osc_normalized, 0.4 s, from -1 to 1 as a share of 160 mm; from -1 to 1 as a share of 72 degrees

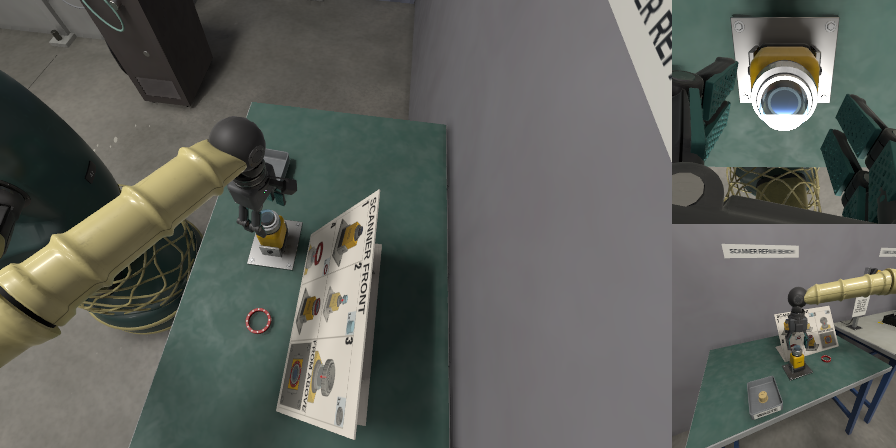R 687 -241 167, 1 0 -100, -53 -85 -1, 76. Camera 792 -606 813, 7 44 -89, 99 -12 2

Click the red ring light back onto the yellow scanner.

[-0.064, -0.362, 0.196, -0.028, -0.172, 0.040, -0.40]
